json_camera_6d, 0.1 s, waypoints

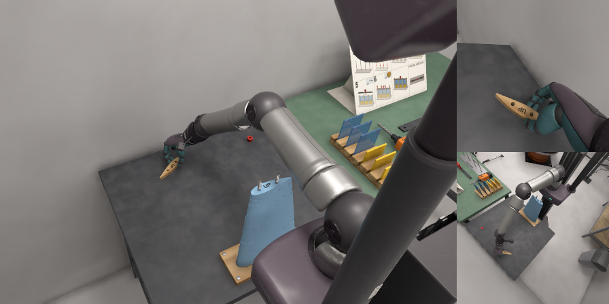R -198 34 1401, -10 76 64, -86 -39 33, 22, tips 14 27 125, 24 63 126, 7 64 127, -10 40 66, -21 39 60. Base. Camera 1041, 4 -71 -71
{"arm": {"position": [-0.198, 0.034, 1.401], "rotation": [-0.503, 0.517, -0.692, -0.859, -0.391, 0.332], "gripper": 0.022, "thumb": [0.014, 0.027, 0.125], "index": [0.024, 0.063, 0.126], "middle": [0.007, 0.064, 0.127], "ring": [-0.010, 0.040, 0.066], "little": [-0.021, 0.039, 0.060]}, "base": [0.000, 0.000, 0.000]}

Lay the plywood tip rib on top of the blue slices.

{"arm": {"position": [-0.198, 0.032, 1.400], "rotation": [-0.508, 0.517, -0.689, -0.856, -0.393, 0.336], "gripper": 0.005, "thumb": [0.017, 0.048, 0.117], "index": [0.022, 0.057, 0.122], "middle": [0.006, 0.056, 0.122], "ring": [-0.010, 0.040, 0.063], "little": [-0.021, 0.039, 0.057]}, "base": [0.000, 0.000, 0.000]}
